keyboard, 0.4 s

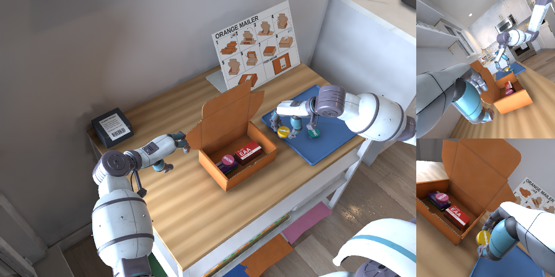R 292 1079 877, -1 100 0, -75 -1 66, 37, tips 21 25 153, 30 85 155, 5 81 155. L -91 992 690, 34 87 36, -61 50 -62, 55, tips 21 -21 153, 30 -95 155, 6 -96 154. Base. Camera 1996, 1 79 61, 100 -1 0

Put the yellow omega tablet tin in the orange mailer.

R> a82 f10 s16 e10 x14
